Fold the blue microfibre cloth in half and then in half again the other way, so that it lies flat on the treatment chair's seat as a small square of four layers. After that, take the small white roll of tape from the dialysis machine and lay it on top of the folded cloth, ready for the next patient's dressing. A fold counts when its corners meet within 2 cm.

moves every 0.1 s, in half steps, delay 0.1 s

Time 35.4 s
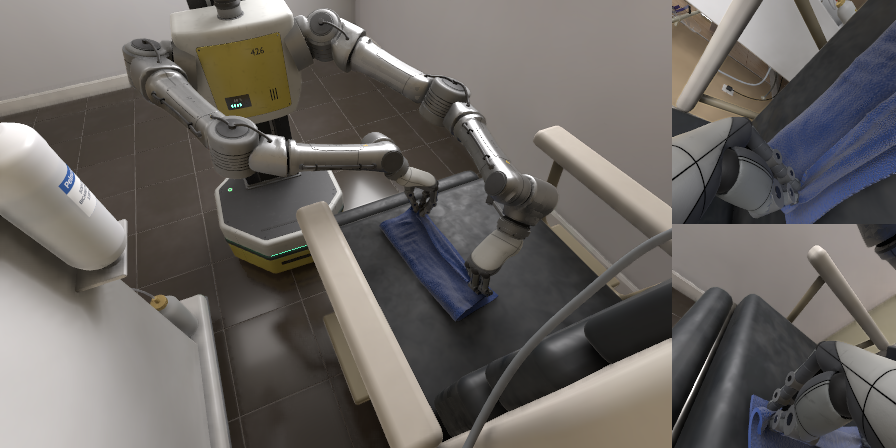C552 R550684401510597479599490500000t517540635i526554636m509554636r489551632e440613390 L576684340514596477584501554000t517457635i525448635m507445637r489449631e563628445

Rt505536483 Lt503478492i497510496m499510495
Rt505536483 Lt503474490i496512495m498511494
R496492501t505536483 L496492501t504469486i495514493m499513493
R489474497t505536483e496476493 L491476499t504466484i495514493m499514492
R481454494t505536483e487452485 L482456495t505464483i495515493
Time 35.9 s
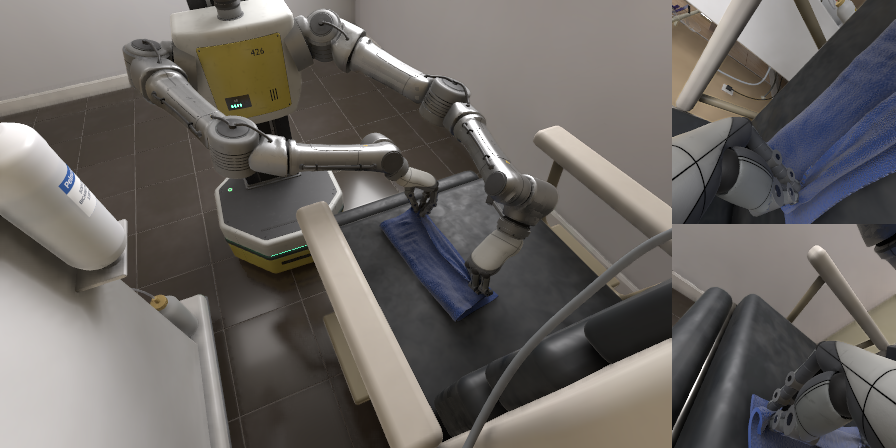C552 R550682401510597479599489500000t517540635i526554636m509554636r489551632e439611389 L575683340515596477584500554000t517456635i527451634m510444638r489449631e564627446

R473436488t504531486i494483492m497489494e481448479 L472440492t504465483i494513493
R466430486t503523491i495488495m497491496e471452474 L465434488t504468485i494513493e498490494
R458432482t502519493i496490496m498492496 L459438484t504466483i495516492e498474486
R451434478t502520493 L451440480t504465483m496515492
R444440476t503523492i497486495m500491496 L446446477t504470486i495513494m496514493
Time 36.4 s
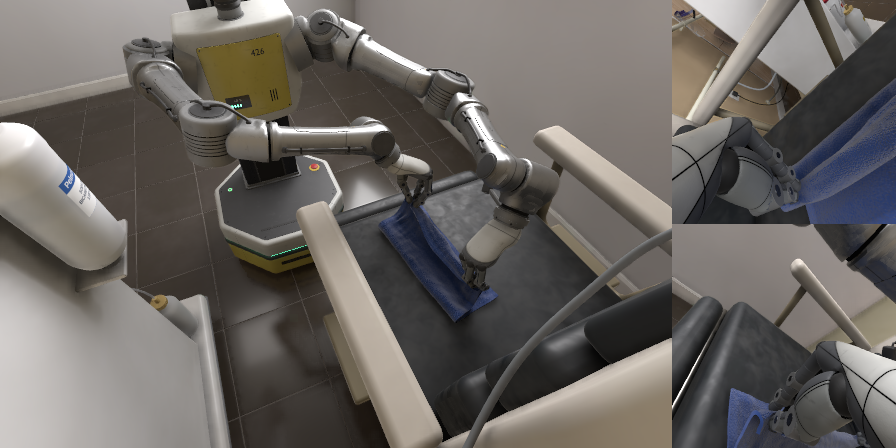C552 R541666396511597479599489500000t517540635i525555636m507554636r489551632e430596382 L566667336515596477584500555000t517456635i525449635m510444638r489449631e565620445

R439452474t502521492i497488495m499492496 L440458475t503478491i497510496m496511494
R436460470t503524492i497487495m499491496 L434468471t502482494i498508497m497510495
R431472470t503528489i497486494m499491495 L429476468t502482494
R426484467t503525491i497488495m499492496 L426490467t502482494
R429496468t503527489i495487494m499491495 L429500468t502482494
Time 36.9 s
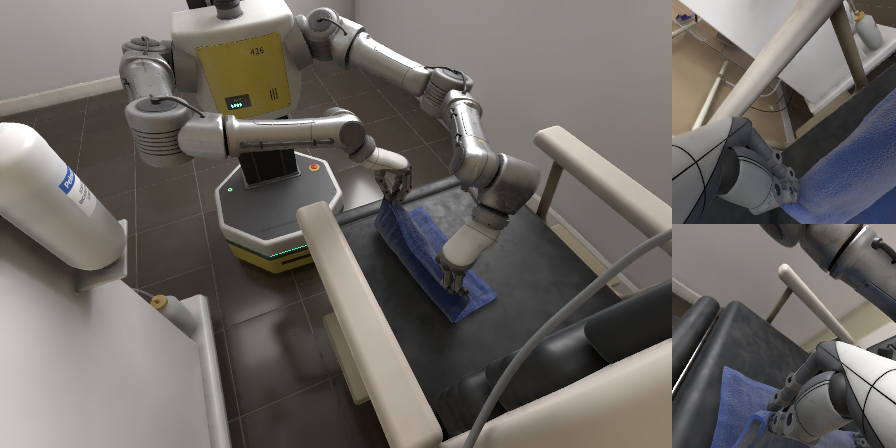C552 R524657388511597479599489500000t517539636i528552635m507553637r489551632e413589373 L549660329515596477584500554000t517455635i525448635m507444638r489449631e560619438

R441500475t503529488i494487494m499490495 L441504475t502482494e476502472
R464504486t503526490i496488494m500491495 L463506484t502482494
R496514501t502520493i497490496m499493496 L496510501t502482493
R526524517t502520493 L523518512t502482493
R548534526t503522492i495489496m499492496 L540524521t502482493
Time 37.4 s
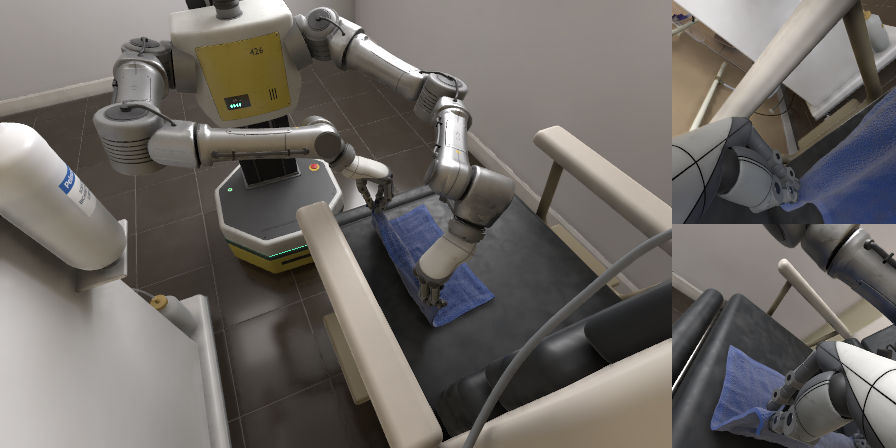C552 R520661387510597480599489500000t517539635i526553636m506554636r489551632e409591371 L544664326515596477584500554000t517455635i525448635m507444638r489449631e558620436

R557538528t503525491i495487495m500491496 L546528525t502482493
R558542530t503529489i495485494m500490495 L548528524t502482494
R555540528t504532486i495484493m499489494 L545526523t502482494
R543534524t504535484i494482492m498488494 L535522518t502482494
R531524517t505537482m498488493 L524514515t502482493
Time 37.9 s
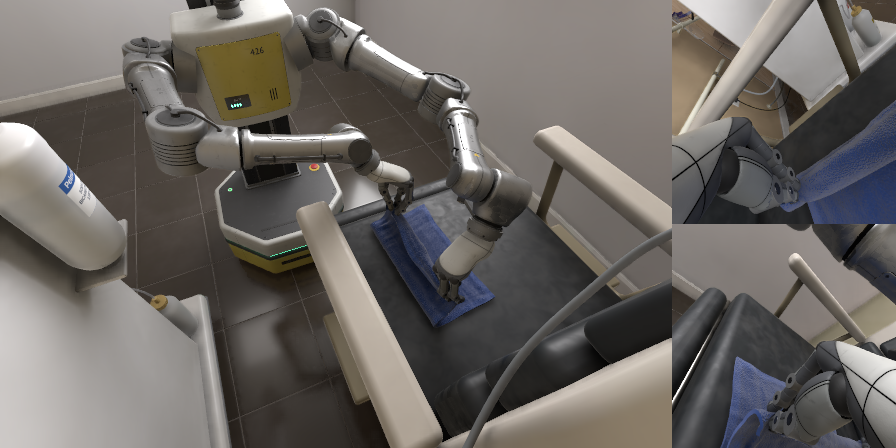C552 R533670393510597480600490500000t517539636i526553635m505553637r489551632e423598377 L555671331514596476584501554000t517455635i525448635m507443638r489449631e561623441

R516510510t505537483i494482491 L511506507t502482493
Rt504532486i495484493m503491495 Lt502482493
Rt503524491i496488495m504494497 Lt502482493
Rt502519493i497490496m503495497 Lt502482494
Rt502519493 Lt502482494
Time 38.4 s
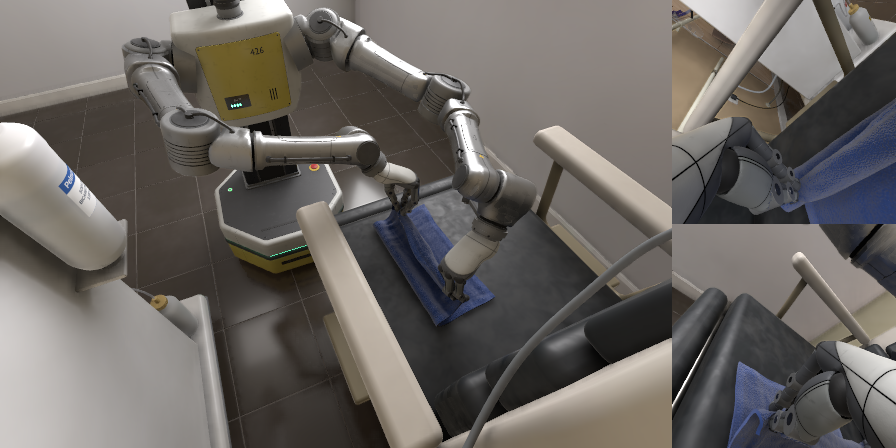C552 R535672394510597479599489500000t517540635i526553635m506553636r489551632e426600378 L557672332515596477584500554000t517456635i525448635m507444638r489449631e562624441

Rt502519493 Lt502482494
Rt502520493 Lt502482493
Rt502520493 L498498501t502482493
Rt502520493 Lt502482493
Rt502520493 Lt502482494
Rt502520493 Lt502482494
R499498503t502520493 Lt502482494
R509502510500502500500t502520493 L504502507499502498500t502482493
R523506520500506500500t502520493 L514512512499506498500t502482493
R536512526500508500500t503522492i497489495m500493496 L523520518500508500500t502482493
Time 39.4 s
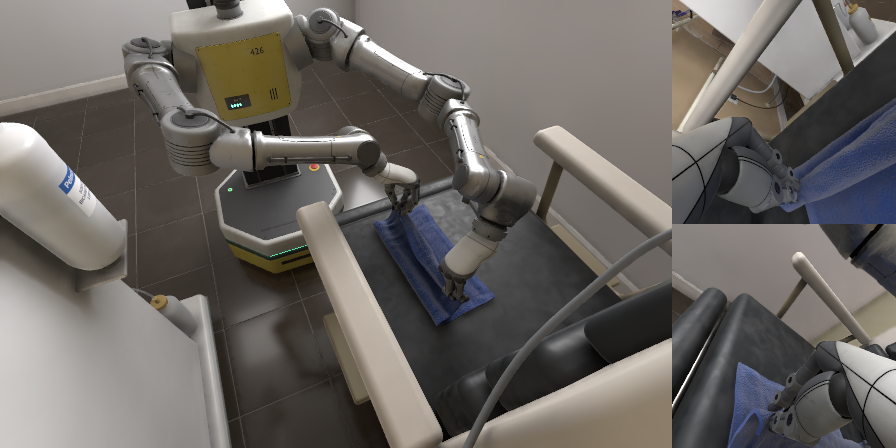C552 R536673394510597479599490499000t517539635i525553635m506553636r489551632e428600380 L558673333515596476585500553000t517455635i525448635m507443638r489449631e562624442

R540518527500508500500t503525491i496487495m500492496 L525526519500508500500t502482493
R533528523499506498500t503529489i496486494m500491496 L523530518500506500500t502479492i497510496m499511494
R524536515499504498500t504532487i495484493m500490495 L521532512t503476490i496512495m499512494
R516538510t504535484i494482491m499489494 L518530509t502480492i497509496m499511494
R513536508t505536483 L515526508t502482494i497508497m498510495
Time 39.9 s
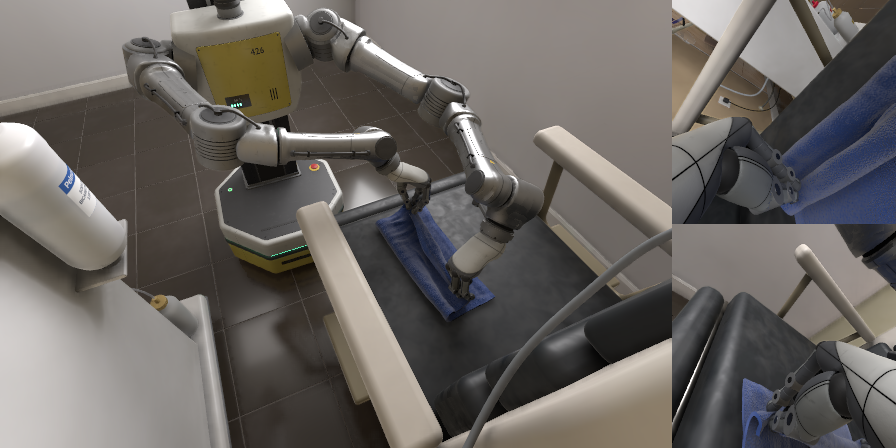C552 R545681399509597479599490494000t517540635i527553635m506553636r489551632e437606387 L564682337513596476587500549000t517455635i526449635m508444638r489449631e562628443

R509522508t505536482i493482491m499488493 L508516506t502482494i497508497
Rt505535483m503489494 Lt502482493
R498500501t504531487i494483493m503491495 L498498501t502481493
Rt502522492i495487495m501492496 Lt502482493
Rt502521492i496488495m499492496 Lt502479492i496509496m500511494
